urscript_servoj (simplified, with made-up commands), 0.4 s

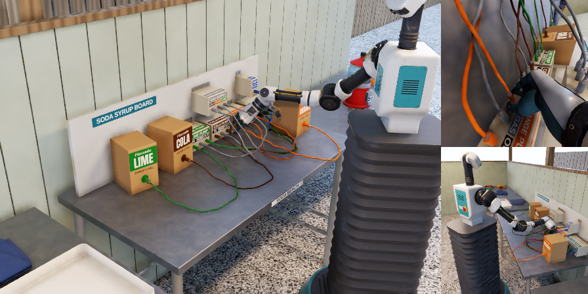R joints 31 27 57 48 -52 -99, 600 -471 59, 48 -44 -76, 50 85 -17, 11, tips 15 28 124, 16 64 126, 7 44 65, -10 42 57, -22 41 52. Torso joints 432. Base. Camera 506 1775 1053, 8 -89 -44, -100 -9 1
servoj([0.5366, 0.4763, 0.9933, 0.8325, -0.8997, -1.7312])
rq_move(227)
set_thumb([0.015, 0.028, 0.124])
set_index([0.016, 0.064, 0.126])
set_middle([0.007, 0.044, 0.065])
set_ring([-0.010, 0.042, 0.057])
set_little([-0.022, 0.041, 0.052])
set_torso([0.432])
set_base([0.000, 0.000, 0.0000])

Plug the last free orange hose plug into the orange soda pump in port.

servoj([0.4461, 0.4675, 1.1257, 0.7571, -0.8839, -1.5969])
rq_move(230)
set_thumb([0.015, 0.029, 0.124])
set_middle([0.007, 0.043, 0.073])
set_ring([-0.010, 0.040, 0.065])
set_little([-0.021, 0.039, 0.059])
set_base([0.000, 0.000, -0.0002])
